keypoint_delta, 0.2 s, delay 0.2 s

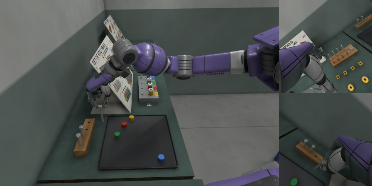R -153 378 510, -1 100 0, -100 -1 -10, 3, tips 15 33 124, 16 59 125, 7 44 66, -10 41 58. L 98 284 89, 0 100 0, 100 0 1, 96, tips 15 12 123, 21 -106 124, 4 -106 125, -13 -107 122. Base. Camera 516, -1 54 84, 100 1 0

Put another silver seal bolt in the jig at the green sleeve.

R597501530498499499507500500t501510497i502490497m500500498r500502498 L500500500500500500500500500 B500500500
